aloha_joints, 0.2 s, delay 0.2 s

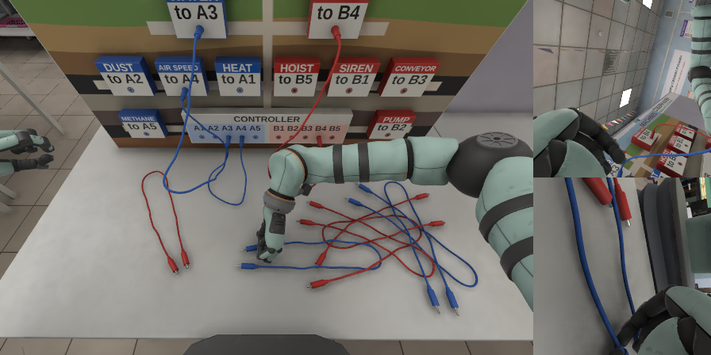R joints 86 36 -89 95 -74 77 21, 360 18 1, -5 50 -87, -99 -10 0, 0, tips 14 29 90, 16 46 91, 5 36 62. L joints 15 39 39 117 151 -91 -36, 411 307 260, 54 -67 -51, 3 62 -79, 7, tips 14 -25 90, 15 -53 92, 5 -36 62. Torso joints 178. Base. Head 0 41. Camera 183 1 505, 60 0 -80, 0 -100 0
[0.263, 0.685, 0.681, 2.047, 2.630, -1.589, -0.624, 0.09, 0.014, -0.025, 0.090, 0.015, -0.053, 0.092, 0.005, -0.036, 0.062, 1.504, 0.628, -1.549, 1.650, -1.284, 1.342, 0.372, 0.00, 0.014, 0.029, 0.090, 0.016, 0.046, 0.091, 0.005, 0.036, 0.062, 0.178, 0.000, 0.000, 0.000, -0.001, 0.721]

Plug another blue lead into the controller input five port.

[0.262, 0.686, 0.682, 2.049, 2.631, -1.589, -0.623, 0.09, 0.014, -0.025, 0.090, 0.015, -0.053, 0.092, 0.005, -0.037, 0.062, 1.522, 0.643, -1.537, 1.674, -1.276, 1.350, 0.388, 0.00, 0.016, 0.041, 0.085, 0.018, 0.036, 0.086, 0.006, 0.036, 0.058, 0.178, 0.000, 0.000, 0.000, 0.002, 0.721]
